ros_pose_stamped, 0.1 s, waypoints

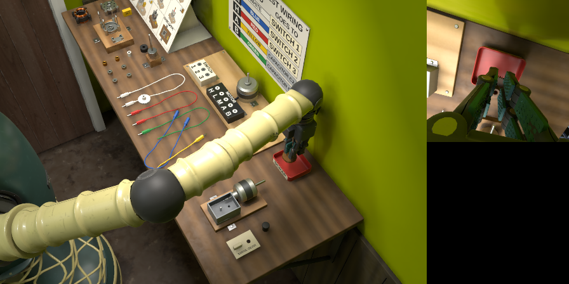R 932 -192 93, -2 -1 -100, 19 -98 0, 12. Camera 473 -914 1246, 17 57 -80, 95 -31 -2
pose: {position: {x: 0.9323, y: -0.1921, z: 0.0931}, orientation: {x: 0.996, y: 0.094, z: -0.010, w: 0.002}}
gripper: {position: 0.0122}

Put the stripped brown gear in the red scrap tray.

pose: {position: {x: 0.9424, y: -0.1898, z: 0.0847}, orientation: {x: 0.996, y: 0.093, z: -0.004, w: 0.002}}
gripper: {position: 0.0000}
